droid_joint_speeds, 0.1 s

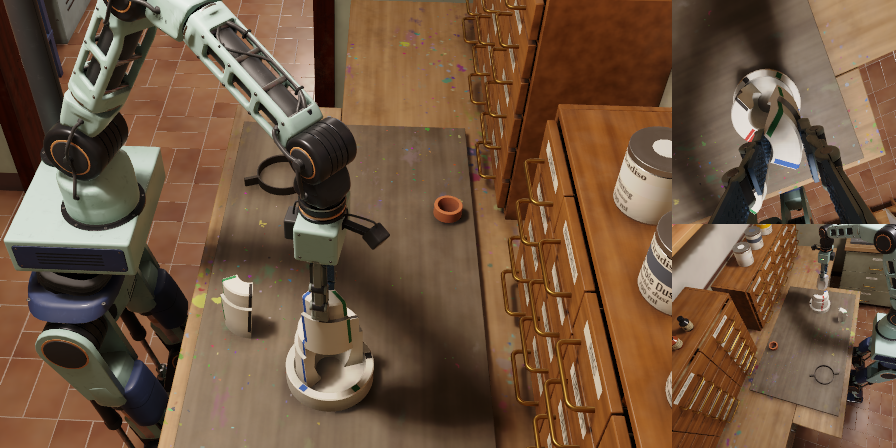R joints 15 23 -24 93 10 66 -32, 445 -271 271, 0 0 -100, -15 -99 0, 33. Torso joints 425. Base. Camera 505 -1073 1204, -4 72 -70, 100 5 0

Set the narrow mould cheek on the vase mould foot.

[-0.12, 0.17, -0.15, 0.22, 0.17, -0.34, -0.17, 1.00, 0.003, 0.000, 0.000, 0.00]
